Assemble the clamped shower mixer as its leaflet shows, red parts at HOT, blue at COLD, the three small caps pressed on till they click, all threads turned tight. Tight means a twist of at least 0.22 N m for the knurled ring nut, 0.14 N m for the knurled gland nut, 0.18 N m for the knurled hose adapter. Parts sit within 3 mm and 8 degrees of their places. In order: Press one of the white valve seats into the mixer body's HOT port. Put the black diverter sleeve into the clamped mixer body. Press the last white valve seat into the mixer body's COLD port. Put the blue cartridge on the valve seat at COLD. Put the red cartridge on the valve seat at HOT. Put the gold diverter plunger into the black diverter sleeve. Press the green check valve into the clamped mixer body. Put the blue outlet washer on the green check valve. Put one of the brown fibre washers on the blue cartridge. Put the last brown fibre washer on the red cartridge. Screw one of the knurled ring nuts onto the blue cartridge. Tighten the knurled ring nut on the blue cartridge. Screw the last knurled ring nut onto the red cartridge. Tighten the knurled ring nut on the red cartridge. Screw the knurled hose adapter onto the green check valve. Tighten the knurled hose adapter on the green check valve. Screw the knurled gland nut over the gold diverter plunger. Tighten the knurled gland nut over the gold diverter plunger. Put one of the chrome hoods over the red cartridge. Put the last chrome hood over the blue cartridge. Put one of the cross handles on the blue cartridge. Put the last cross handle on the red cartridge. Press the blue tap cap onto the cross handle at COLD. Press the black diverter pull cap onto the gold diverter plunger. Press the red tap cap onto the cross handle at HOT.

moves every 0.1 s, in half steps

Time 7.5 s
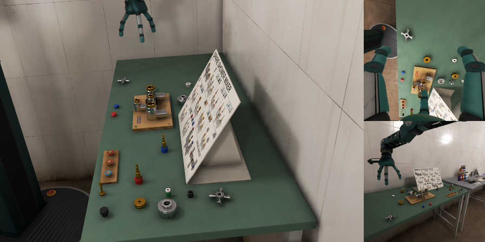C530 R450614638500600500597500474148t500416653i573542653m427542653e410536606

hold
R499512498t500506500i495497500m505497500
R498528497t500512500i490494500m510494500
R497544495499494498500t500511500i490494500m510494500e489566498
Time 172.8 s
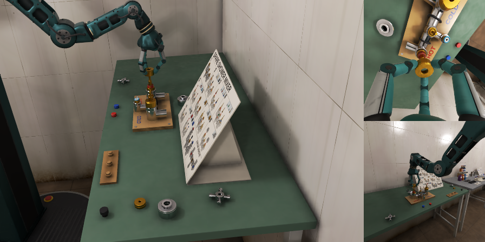C530 R463636586486599500401486500034t500475652i521512652m477513652e391591572

R500530500i474488486m526488486
R500536500i474488486m526488486
R500536500i474488486m526488486
R500538500i474488486m526488486
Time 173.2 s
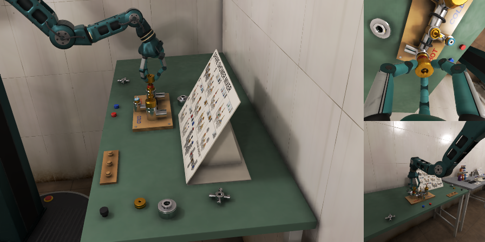C530 R463644586486599500401486500034t500475652i521512652m477513652e390592571

R500538500i474489486m526488486
R500534500i474489486m526488486
R500524500i474489486m526488486
R499514498i474489486m526488486
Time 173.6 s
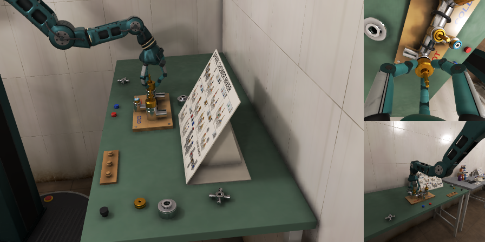C530 R463651586486599500401486500034t500475652i521512652m477513652e389592571

Ri474489486m526488486
Ri474489487m526489487
R500502500i474489487m526489487
Ri474489487m526489487
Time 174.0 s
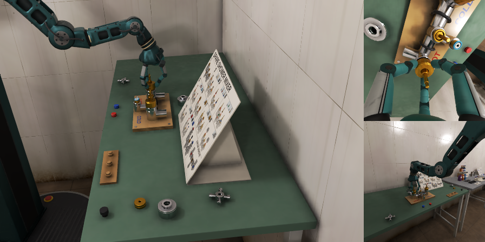C530 R463651586486599500401486500034t500475652i521512652m477513652e389593571

R500502500500524500500i474489487m526489487
R499500498500568500500i474489487m526489487
R499500498500600500500i474489486m527489486
R499500498500608500500i474489486m527489486
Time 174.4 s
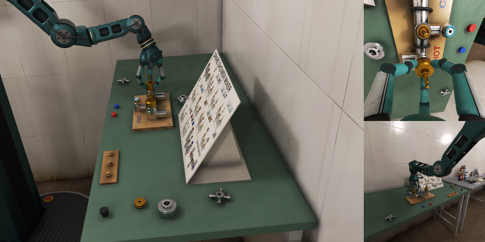C530 R463651586488599507415486550034t500475652i521512652m477513652e390591573

R497500500500610500500i474490487m526489487
R497500500500612500500i474490486m527489486
R497500500500610500500i474490486m527489486
R497500500500610500500i474490487m527489487
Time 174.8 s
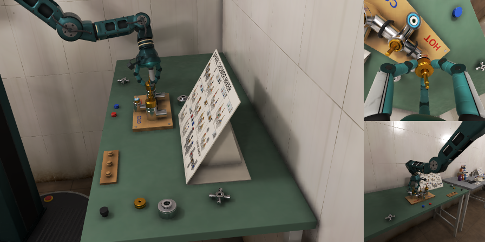C530 R462651586498599514479486597034t500475652i521512652m477513652e396587576

R498500501500610503500i474490487m527489487
R498500501500610503500i474490487m527489487
R498500501500610500500t500517493i474490487m527489486
R498500501500610500500i474490487m527489487
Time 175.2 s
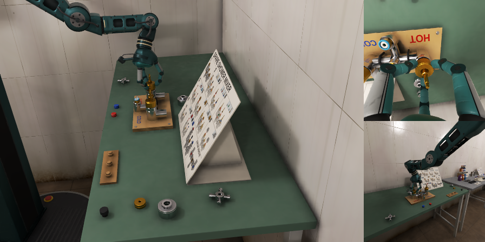C530 R462651586509599511557486581034t500475652i521512652m477513652e404578577

R498500501501610502500i473490487m527489486
R498500501501610502500i474490487m527489486
R500500500500610500500i473490487m527489486
R501500502500610500500i473490487m527489487
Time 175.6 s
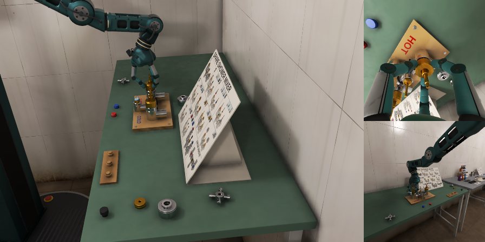C530 R462651586514599501598486514034t500475652i521512652m477513652e409573575

R501500502500610500500i474490487m527489486
R501500502502612499500i473490487m527489486
R501500502502612499500i473490487m528489486
R503500500503610500500i473490486m528489485
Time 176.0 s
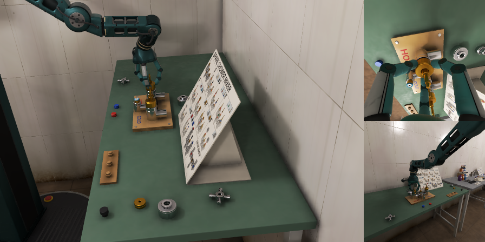C530 R462651586512599492582486445034t500475652i521512652m477513652e407577571

R502500499503610500500i473490486m528489485
R502500499500610500500i473490486m528489485
R502500499499610498500i473490487m528489486
R502500499499610498500i473490487m528489486
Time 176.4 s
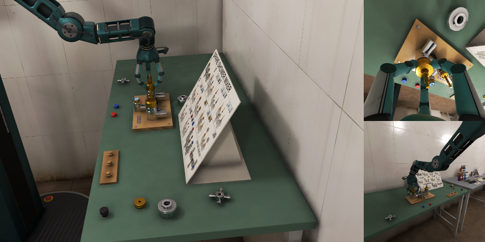C530 R463651586500599486507486401034t500475652i522512652m477513652e400585568

R502500499499612498500i473490487m528489486
R502500499499612498500t500516493i473491487m528489486
R500502497499610498500i473490486m528489485
R500502497499610498500i473490486m528489485
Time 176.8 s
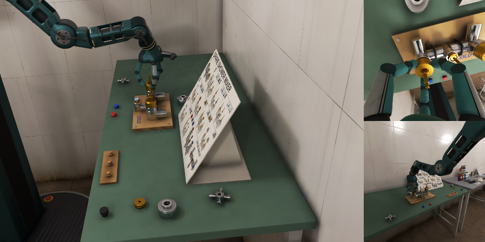C530 R463651586489599490432486428034t500475652i521512652m477513652e392591568

R502500499499586498500i472490486m528490485
R500500500500542497500i473491487m528490486
Ri473491487m528490485
Ri473491487m528490485
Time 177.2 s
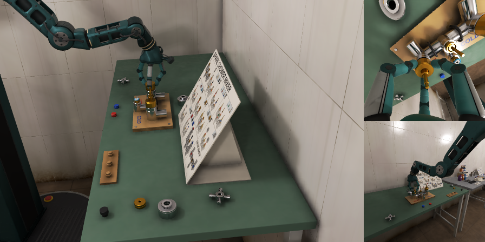C530 R463651586488599494414487451034t500475652i521512652m477513652e390592569

R500500500497500500500i473491486m528490485
Ri473491487m528490486
Ri473491486m528490486
R500500500500498500500t500508497i485495494m515495494
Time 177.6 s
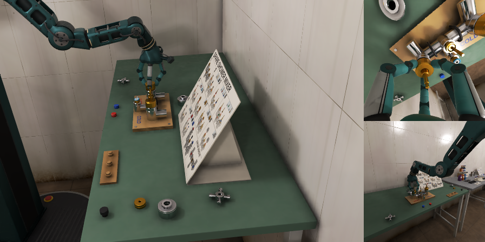C530 R463651586488599493414486451034t500475652i522512652m477513652e390592569

R498500501t500499500i499500500m501500500
R498500501500496500500i501500500m499500500
R498502501500492500500t500499500i501501500m499501500
R498502501500466500500t500499500i501501500m499501500
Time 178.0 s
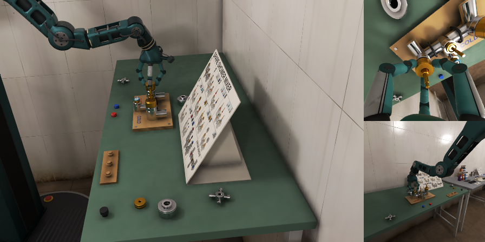C530 R463651586489599493417487446039t500472652i524514652m475514652e390592569

R497502500498424501500t500498500i502501500m498501500
R497500500498394501500t500495500i505503500m496502500
R500498500500384500500t500494500
R500498500503382500500
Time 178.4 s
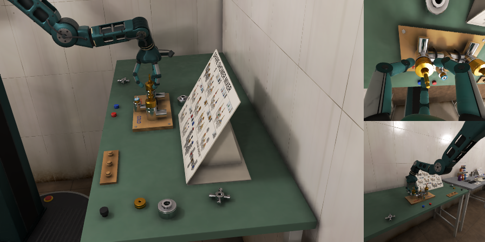C530 R462651586497599486479485403049t500467652i528516653m472516652e394589568

R500498500503382500500t500499500
R500500500500382500500
R500500500500382500500
R500498500500382500500
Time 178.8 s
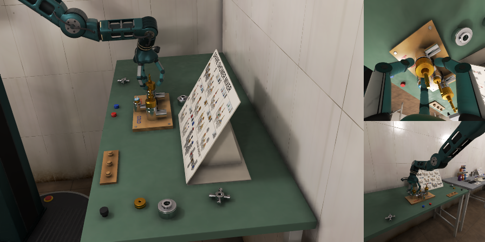C530 R462651586509599489562486422050t500466652i529517653m472516652e403582569

R499498498500384500500
R499500498500384500500
R500500500500382500500
R500498500498382501500
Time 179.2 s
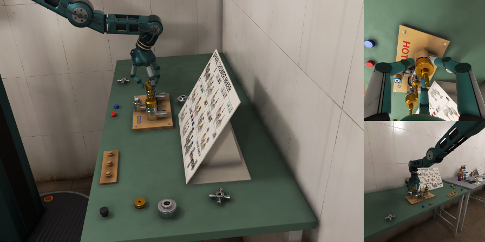C530 R462651586515599500599485498050t500466652i529517653m471516652e409574573

R500498500498382501500
R500498500500382500500
R500500500500384500500
R502500499499384498500
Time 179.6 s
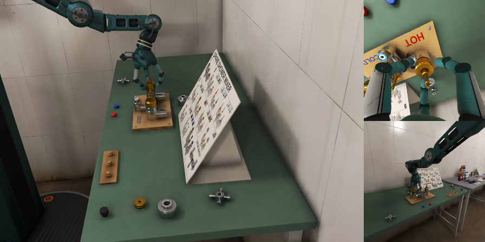C530 R463651586509599511565486574050t500466652i529517653m471516652e408574577

R502500499499382498500
R500502500499382498500
R501502502499382498500
R501500502499382498500
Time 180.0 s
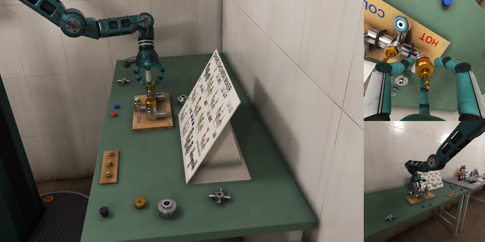C530 R463651586498599514484486598050t500466652i529517653m471516652e399583577

R501500502500384500500
R500500500500384500500
R500500500499384498500
R500502500500382497500
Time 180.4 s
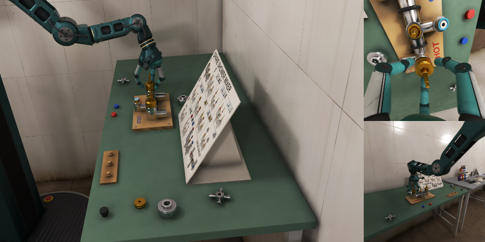C530 R463651586488599507415486550050t500466652i529517653m471516652e392590574

R500502500502382499500
R500500500500410500500
R502498499500456497500
hold
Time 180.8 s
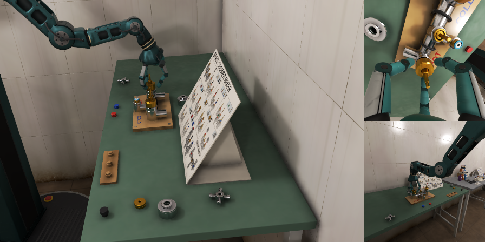C530 R463651586487599500401487500050t500466652i529517653m471516652e389593571

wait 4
R498500501
hold
hold
hold
Rt500505500i495497500m504498500
R499500498
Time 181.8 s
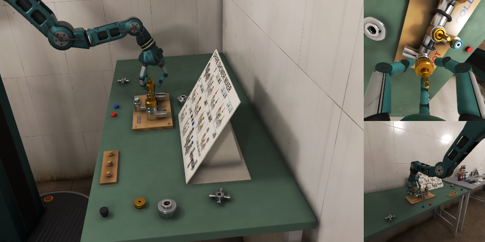C530 R463651586487599501401487501048t500467652i528516653m472516652e388593571

R499500498498502501500t500505500
R500500500498506501500t500505500i495497500m504498500
R500500500500506500500t500499500i495497500m504498500
R500500500500508500500t500499500
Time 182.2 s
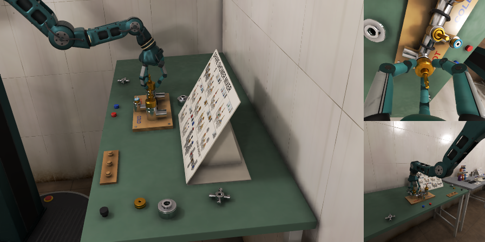C530 R463651586486599500401486504038t500472653i523514653m476514652e389593571

R499500498500512500500t500504499i495497498m503498499
R500500500500522500500t500513496i487492493m513493494
R499502498500558500500t500520493i478487488m521488489
R499500498501596502500t500521491i476486486m524486487
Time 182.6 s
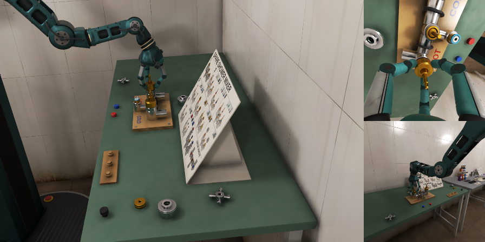C530 R462651586487599504405486527035t500473652i521512652m477513652e389592572

R497500500501612502500
R498500501498616501500i477487487m524486487
R497500500498618501500
R497500500500616500500i477487487
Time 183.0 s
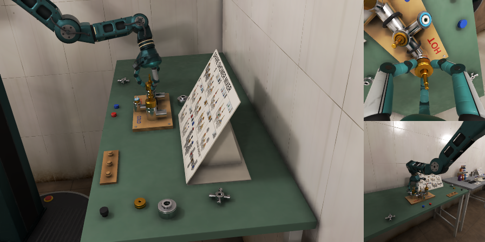C530 R462651586494599513457486589034t500473652i521512652m477513652e395587576

R499500498500616500500
R500500500500616503500
R499498498501616502500
R497498500501616502500
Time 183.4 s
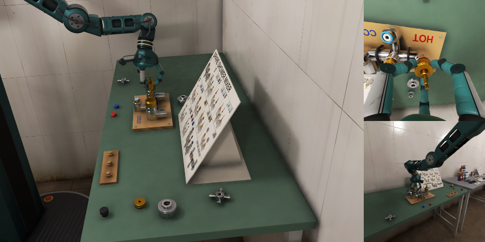C530 R462651586506599513540486590034t500474652i521512652m477513652e403579577

R499500498501616502500
R497500500501616502500
R497498500500616500500i477488488
R499498498503616500500i477488488
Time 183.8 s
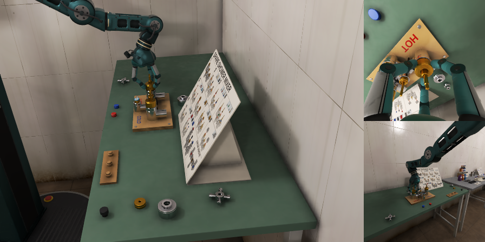C530 R462651586514599503595486528034t500474652i521512652m477513652e410572576

R499500498503616500500i476488487
R499500498502618499500i476488487m524487487
R497500500502618499500i476488487m524487487
R499500498502618499500i476488487m524487487
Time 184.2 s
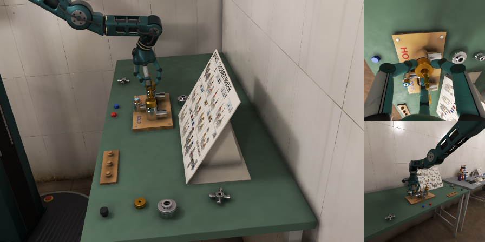C530 R463651586511599492583486446034t500474652i521512652m478513652e407576571

R499500498502618499500i476488487m524487487
R497500500502616499500i476489487m524487487
R497500500502616499500i476489487m524487487
R499500498500618497500i476489487m524487487
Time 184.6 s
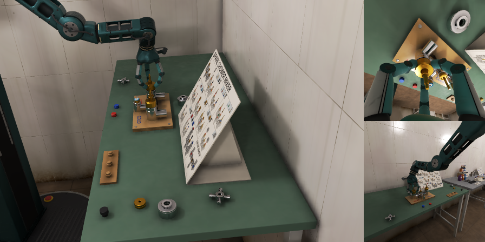C530 R463651586501599486513486402034t500474652i521512652m478513652e399585568

R497500500500618497500i476489487m524488487
R497500500499618498500i476489487m524488487
R499500498499616498500i476489487m524488487
R499500498499608498500i476489487m524488487
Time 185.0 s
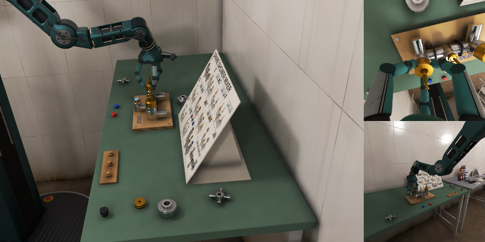C530 R463651586489599490433485427034t500473652i521512652m478513652e392591568

R498498501500568497500i476489488m524488487
R498498501500526497500i476490488m524488487
Ri476490488m524488487
Ri476490488m524488487
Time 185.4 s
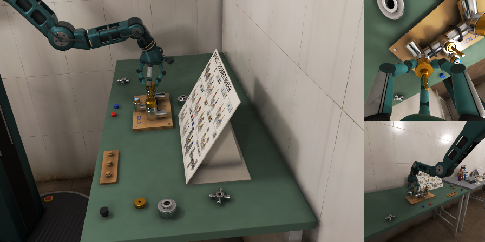C530 R463651586487599494414486451034t500473652i521512652m478513652e390593569

Rt500515494i482492492m519491491
R498498501499498498500t500505499i493497498m507497498
R498500501499496498500t500499500i501500500m499500500
R498500501499492498500t500499500m499501500
R500500503500482500500t500499499i501501499m498501499
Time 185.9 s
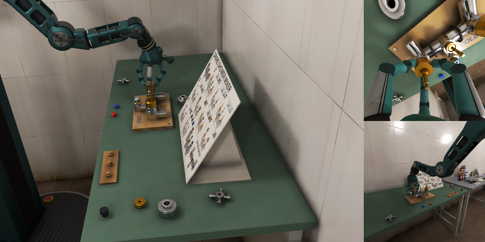C530 R462651586488599493415486449038t500471653i523513653m476514652e389593569

R498500501500446500500t500499500i501501500m498501500
R498500501499406498500t500496499i505503499m496502500
R501498502499386498500t500495500i506503500m496502501
R501498502500382500500
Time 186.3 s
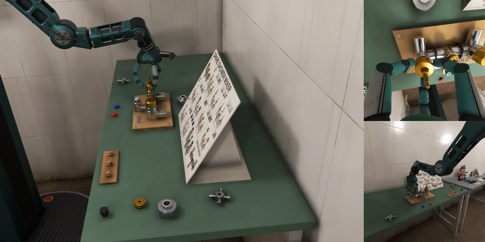C530 R462651586494599486459485410046t500467652i527516652m473515652e393590568

R500500500503382500500t500499500i502501500m498501500
R499500498503382500500t500501500
R500498497500382500500
R500498500500384500500
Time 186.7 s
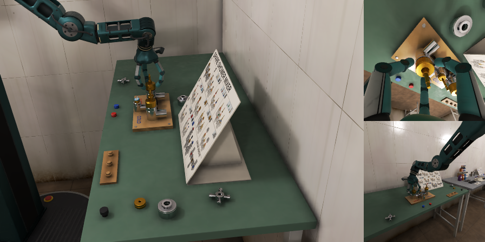C530 R462651586506599487543486411050t500466652i529517652m472516652e401583569

R500500500500384500500
R500500500500382500500
R500498500500382500500
R500498500498384501500
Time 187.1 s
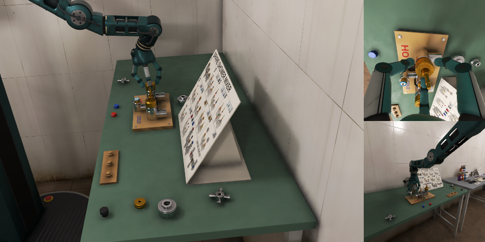C530 R462652586514599497596485476050t500467652i529517652m472516652e408574572

R499498498498384501500
R500498500500382500500
R500500500500382500500
R500500500500382500500
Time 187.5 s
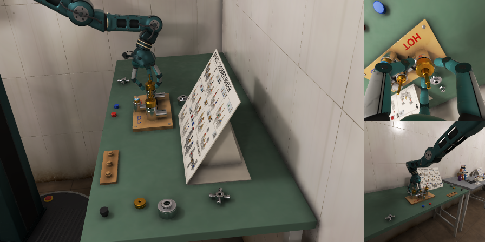C530 R462651586511599509580486559050t500467652i529517652m472516652e408574576

R502500499499382498500
R502502499499382498500
R501502502499382498500
R501500502499384498500
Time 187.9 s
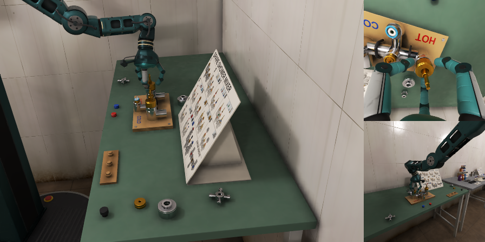C530 R462651586501599514506486599050t500467652i529517652m472516652e400582577

R501500502499384498500
R500500500500382500500
R500500500500382500500
R500500500502382499500
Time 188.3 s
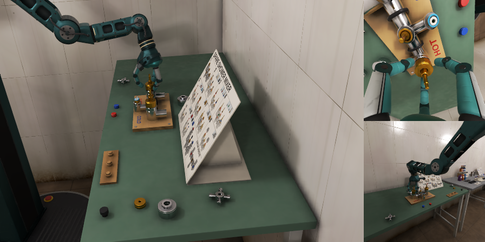C530 R462651586489599510428485567050t500467652i529517652m472516652e392590575

R500500500500384497500
R500500500500392497500
R501500502500432497500
R502502499500474500500
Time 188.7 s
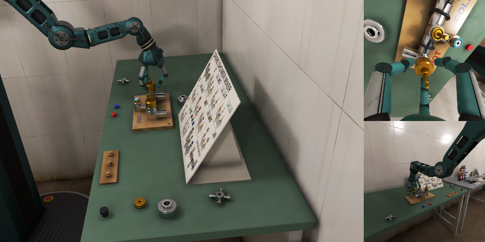C530 R463651586487599500401487502050t500467652i529517652m472516652e389593571

hold
hold
R498500501500502500500t500502500i498499500m502499500
R497500500500504500500t500504500i496498500m504498500
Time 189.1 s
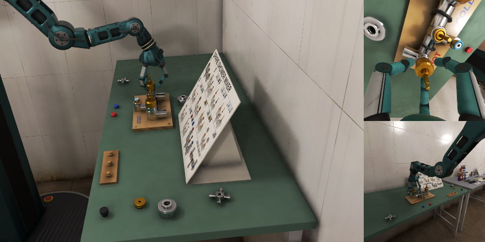C530 R463651586486599500401486501049t500467652i529517652m472516652e389593571

R499500498500504500500t500504500
R500500500500504500500t500504500i496498500m504498500
R500498500500506500500t500504500i496498500m504498500
R500500500500508500500t500504500m504498500
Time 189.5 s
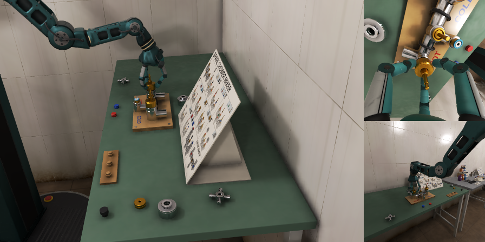C530 R463651586486599501401486504040t500471652i524514652m476514652e389593571

R500500500500512500500t500499500i496498500m499500500
R499500498500522500500t500504499i496498499m504498499
R499500498500558500500t500511496i487493494m513493494
R499500498501596502500t500516494i484491492m519489491
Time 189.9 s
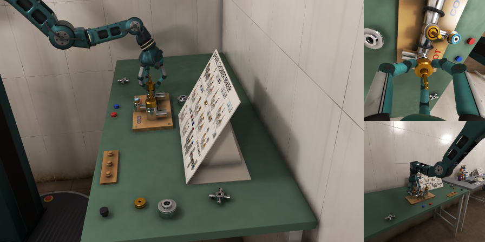C530 R462651586487599504405486527037t500472653i522513652m477513652e389592572

R499500498500612500500t500516494i483490492
R499500498498616501500t500517493i482489491m520488490
R497500500498616501500t500518492i479488489m522487488
R497500500500616500500t500519491i478487488m523486487
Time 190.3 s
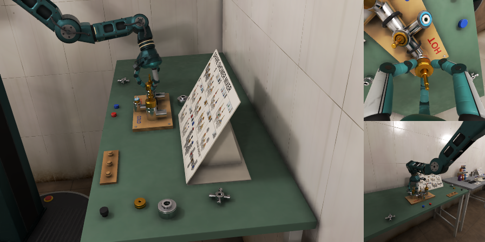C530 R462652586494599513457486589035t500473652i522512652m478513652e395587576

R497498500500616500500
R497498500501616502500t500519492
R497498500501616502500
R497498500501616502500
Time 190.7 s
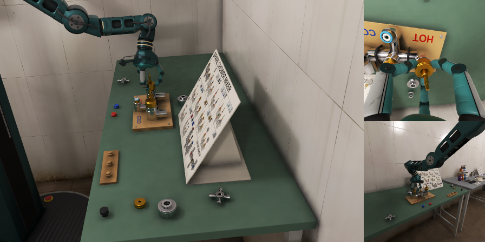C530 R462652586507599513540486590035t500474652i522512652m478513652e403579577

R497498500500616503500
R497498500501616502500
R497498500500616500500
R497498500501616502500
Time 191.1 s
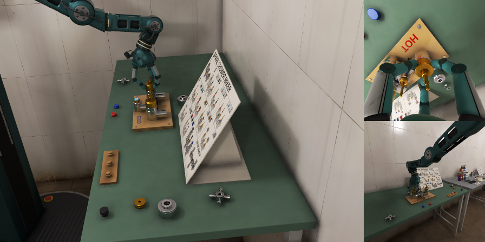C530 R462652586514599503595486528035t500474652i522513652m478513652e410572575

R498498501503616500500
R498498501502618499500
R498498501502618499500
R500498500502616499500
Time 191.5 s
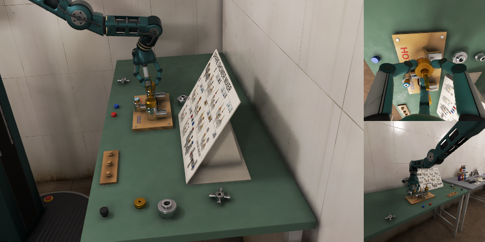C530 R463652586511599492583486446034t500474652i522513652m478513652e407576571

R500500500502616499500
R500500500500618497500
R500498500500618497500
R500498500500616497500
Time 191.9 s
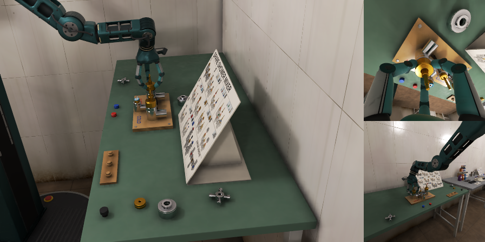C530 R463652586501599486512486402034t500474652i522513652m478513652e399585568

R500500500500616497500
R500498500500618497500
R499498498499618498500
R500500500499610498500
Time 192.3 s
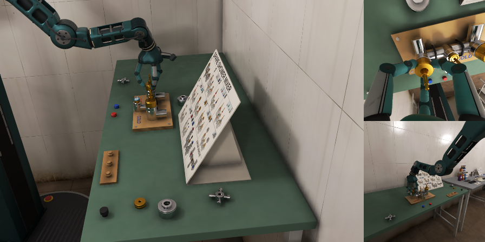C530 R463652586489599490433485427034t500473652i522513652m478512652e392591568

R500498500498568497500
R500498500499524496500
hold
R500498500499500498500
